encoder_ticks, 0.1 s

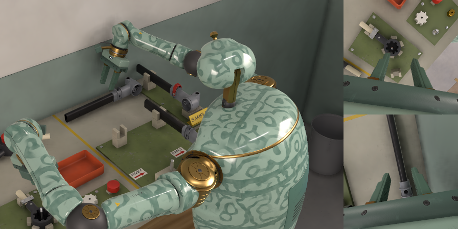R joints 93 27 -55 46 -136 111 -91, 703 -255 88, 14 35 -93, 94 -35 1, 45. L joints 124 71 -94 98 -108 117 -94, 496 369 175, 2 -26 -97, -100 -9 0, 45. Torso joints 214. Base. Camera -314 1228 1249, 36 -73 -59, -88 -48 5
3105,2359,1425,2575,496,3313,1010,45,3454,2851,978,3157,818,3380,977,45,214,0,0,2048

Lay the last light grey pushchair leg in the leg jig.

3101,2357,1426,2571,497,3306,1010,45,3453,2851,978,3157,818,3380,977,45,214,0,0,2048
